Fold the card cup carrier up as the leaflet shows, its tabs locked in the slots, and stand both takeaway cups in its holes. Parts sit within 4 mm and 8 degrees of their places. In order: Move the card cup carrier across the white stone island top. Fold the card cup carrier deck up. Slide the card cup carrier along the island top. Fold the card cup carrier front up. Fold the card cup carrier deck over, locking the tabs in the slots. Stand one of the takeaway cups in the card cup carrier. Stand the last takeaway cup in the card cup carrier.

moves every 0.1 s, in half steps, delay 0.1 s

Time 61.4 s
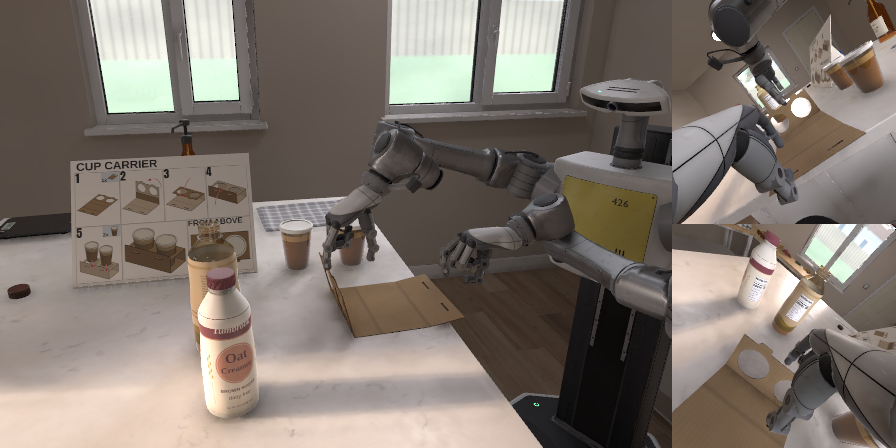C520 R502604486503600498407502463053t511504634i516600636m507547581r489543571e533564584 L557618490454588491587547517021t515475622i517423624m507453580r489456571e632594416

R536492546495454491500i500499500
R537494545495452491500
R537494545495452491500
R533496543495454491500
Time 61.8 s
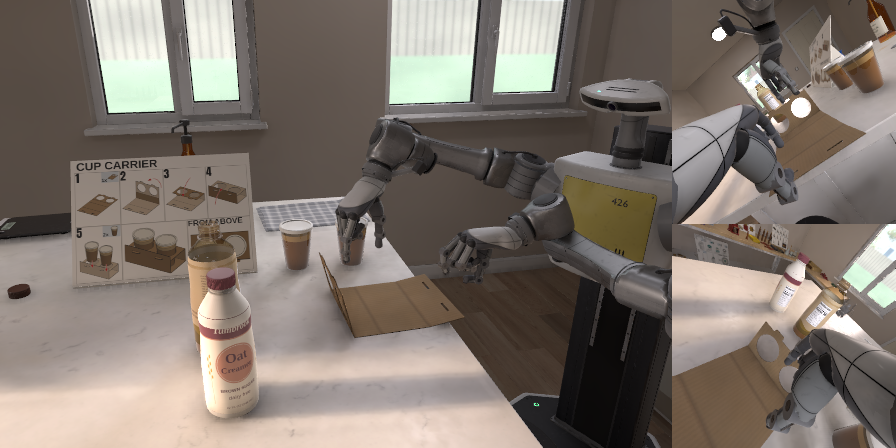C520 R510603495508600497425505434053t511503634i516599636m507547581r489543571e534565600 L557618490454588491587547517021t515475622i517423624m507453580r489456571e632594416

R525502539497454490500
R516512533500452490500
R506524528501452489500
R500528523503454490500
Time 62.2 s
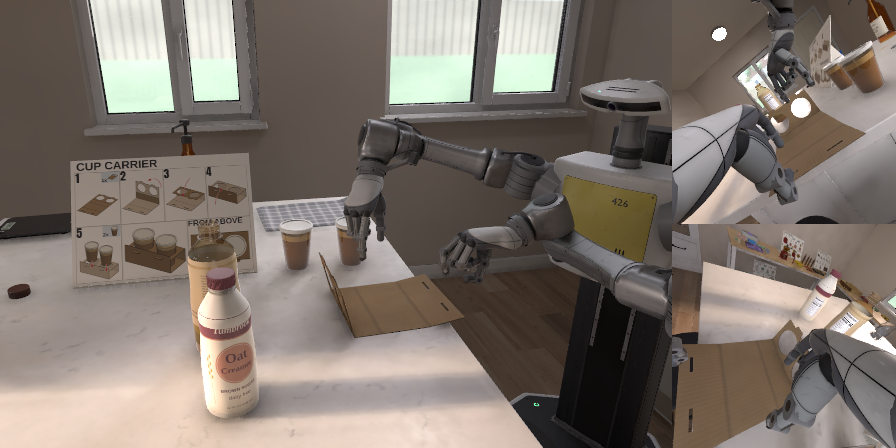C520 R514604503515599500452507413054t511503634i516599636m507547581r489543571e536567611 L557618490454588491587547517021t515475622i517423624m507453580r489456571e632594416

R499528521503454490500e494516492
R500530523503454490500 L503500500
R500530523503454490500 L501504502
R499532518503456490500 L497512502498498501500
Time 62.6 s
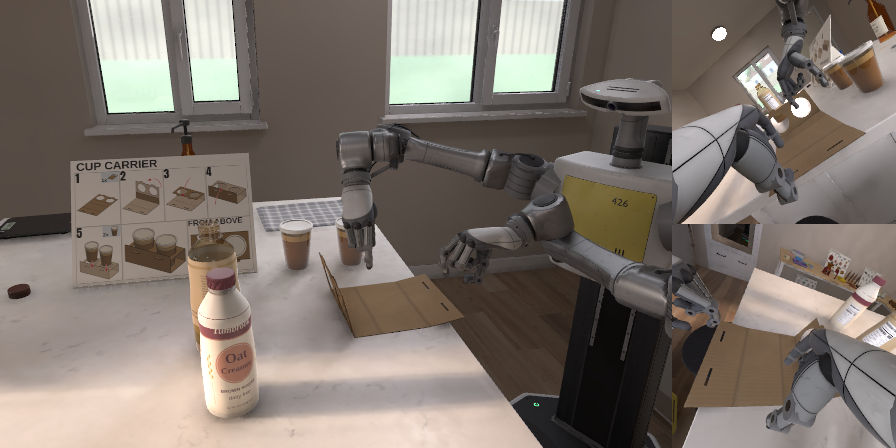C520 R514611508520598508485511402054t511503634i516599636m507547581r489543571e536571612 L557618490454588491587547517021t515475622i517423624m507453580r489456571e632594416

R498536514504460492500 L495520504
R499542511502466493500 L494524505500498500500
R499546506502472496500 L494526505
R500544503503478498500 L494526505501498502500e495516506
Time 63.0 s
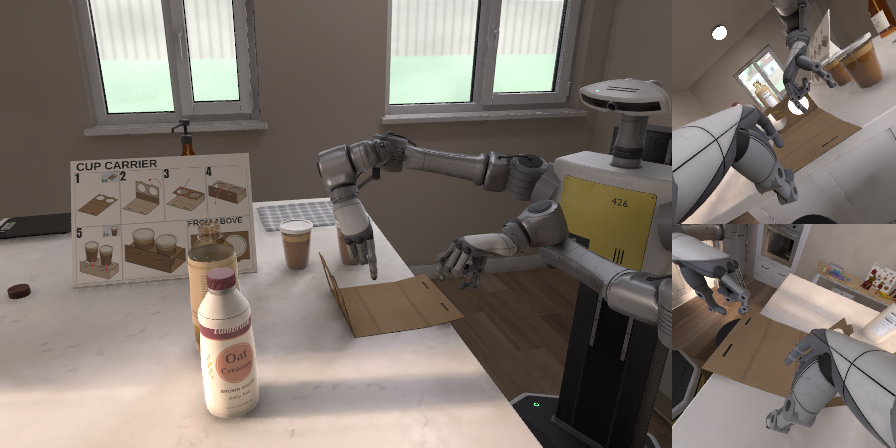C520 R513620512523596515513512402054t511503634i516599636m507547581r489543571e534577607 L555623491454588490586547518021t515475622i517423624m507453580r489456571e631597417

R501536502503486498500 L494526505
R503528500 L494526505500498500500
R503520500 L494524505
R503516500 L494520505500498500500
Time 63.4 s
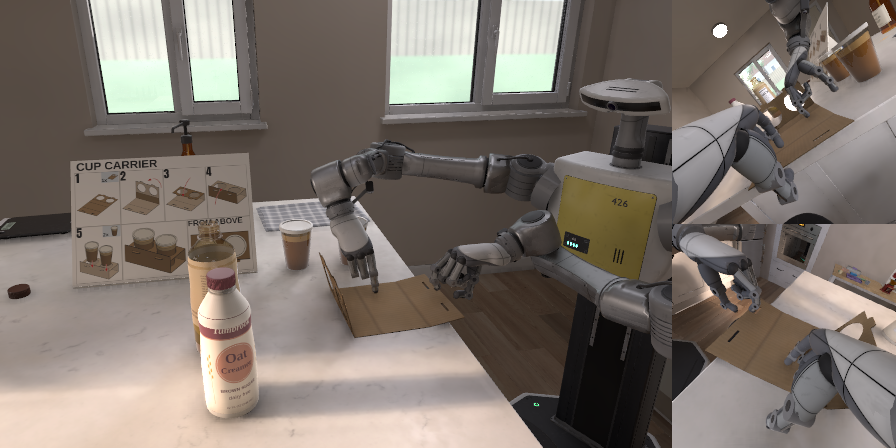C520 R513627512523596518522513403054t511503634i516599636m507547581r489543571e532582604 L553629492454588489586547520021t515475622i517423624m507453580r489456571e629601419

R503512500 L497514502
R503514500 L498508501
hold
hold
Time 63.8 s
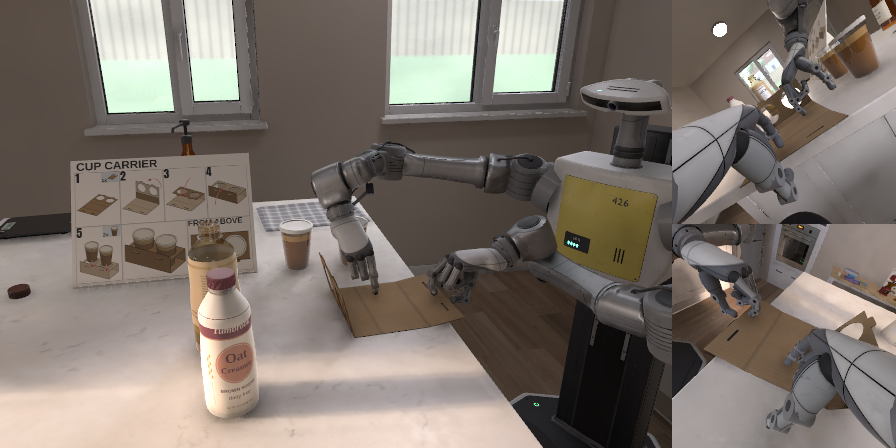C520 R513628512523596517522512403053t511503634i517598636m507547581r489543571e532583605 L552632493454588489586547520021t515475622i517423624m507453580r489456571e628604420

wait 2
Ri499502500
L500500497
hold
Ri499502499
L502498499
Ri498503499
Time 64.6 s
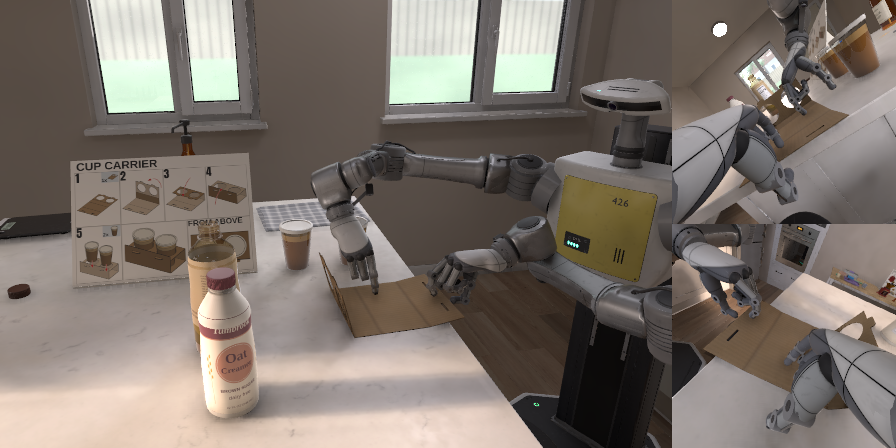C520 R513628512523596516522511403053t511503634i517598636m507547581r489543571e532583605 L552632493454588489586547520021t515475622i517423624m507453580r489456571e628604420

L502498499
L498498497
Ri498503501 L492500496
L484500492
